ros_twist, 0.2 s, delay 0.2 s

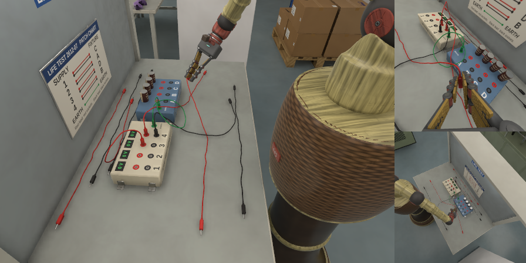R 417 -521 150, 59 33 -74, 69 -68 25, 11. Base. Camera 481 472 730, -7 -73 -68, -100 9 0

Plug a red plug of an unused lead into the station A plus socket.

twist: {linear: {x: 0.092, y: 0.045, z: 0.030}, angular: {x: 0.44, y: -0.44, z: -0.35}}
gripper: {position: 0.000}
cmd_vel: {linear: {x: 0.000, y: 0.000}, angular: {z: 0.00}}
